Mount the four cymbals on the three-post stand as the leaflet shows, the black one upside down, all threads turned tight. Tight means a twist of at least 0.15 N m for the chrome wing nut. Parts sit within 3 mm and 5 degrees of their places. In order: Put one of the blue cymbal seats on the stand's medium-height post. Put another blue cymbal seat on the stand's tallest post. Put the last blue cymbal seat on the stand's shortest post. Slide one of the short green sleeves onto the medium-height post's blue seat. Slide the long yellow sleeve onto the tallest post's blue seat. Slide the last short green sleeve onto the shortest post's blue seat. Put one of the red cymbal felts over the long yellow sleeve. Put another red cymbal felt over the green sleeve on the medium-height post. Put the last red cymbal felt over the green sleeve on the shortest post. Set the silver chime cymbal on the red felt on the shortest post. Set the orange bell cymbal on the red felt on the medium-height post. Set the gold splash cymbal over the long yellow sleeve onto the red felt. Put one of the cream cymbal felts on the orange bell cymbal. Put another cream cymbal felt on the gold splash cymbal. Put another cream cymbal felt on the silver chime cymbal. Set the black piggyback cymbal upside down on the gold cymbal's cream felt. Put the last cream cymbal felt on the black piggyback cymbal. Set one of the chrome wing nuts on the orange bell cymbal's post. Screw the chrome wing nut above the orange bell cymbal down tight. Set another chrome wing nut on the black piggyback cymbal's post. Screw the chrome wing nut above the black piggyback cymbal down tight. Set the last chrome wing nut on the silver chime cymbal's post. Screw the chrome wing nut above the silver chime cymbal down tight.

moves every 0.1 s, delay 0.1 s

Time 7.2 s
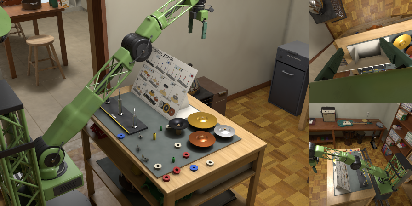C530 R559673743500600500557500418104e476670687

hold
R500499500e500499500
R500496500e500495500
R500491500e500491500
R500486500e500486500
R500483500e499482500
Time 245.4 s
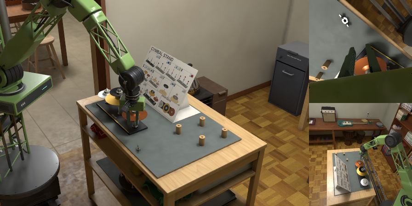C530 R476741603500600501400500504028e407594642

R514531462499484500500
R511524472499488499500
R507514482500493499500
R503506491
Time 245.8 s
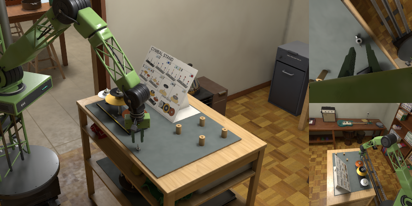C530 R481752590500600501401500486028e413605632

R501503498499499500500
hold
hold
hold
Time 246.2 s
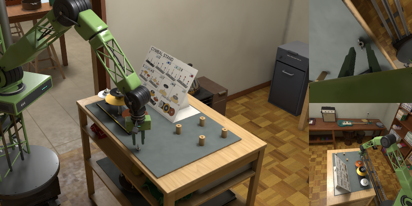C530 R482752590500600500401500485028e413606632

R500500500
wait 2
R500506500500496500500
R500512500500493500500
R500516500501494500500
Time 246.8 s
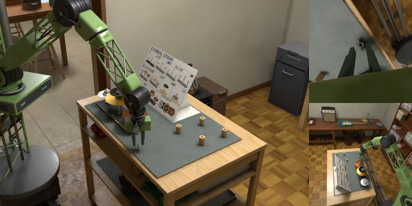C530 R482754590500600500402500481028e413607632

R500515500
R500514500500499500500
R500511501
R500506500
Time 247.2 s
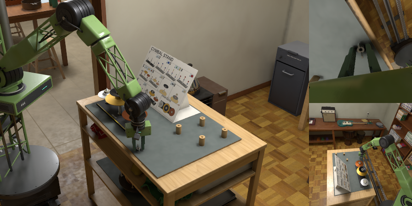C530 R482761590500600500403500477028e416611630

R500503500
hold
R500500500500500500481
hold
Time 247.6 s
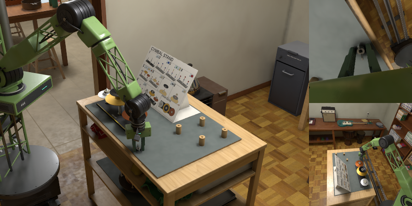C530 R482762590500600500403500477027e417612630

R500500500
hold
hold
hold
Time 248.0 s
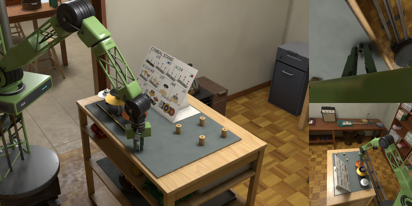C530 R482762590500600500403500477017e417612630

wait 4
R500500501
hold
hold
hold
R499490500
R498479503500498500500
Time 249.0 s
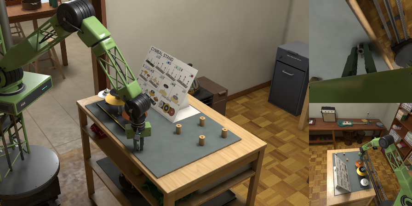C530 R482762590500600500403500477017e416611630

R493468514500490500500
R489463527500481500500
R484459536500474500500
R481460540500470500500
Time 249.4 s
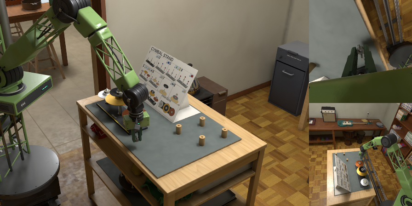C530 R478747598501600500410500457017e408597639

R481462542500469500500
R481461543500469501500
R480463543500468501500
R480466545501467501500
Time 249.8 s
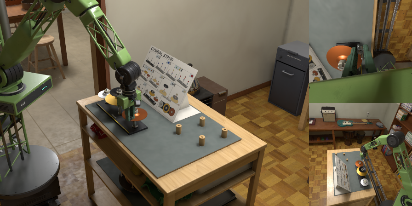C530 R469730617500600499439500420017e397580654

R479472547501465501500
R478478550500464500500
R477481551500463500500
R476482552501462501500
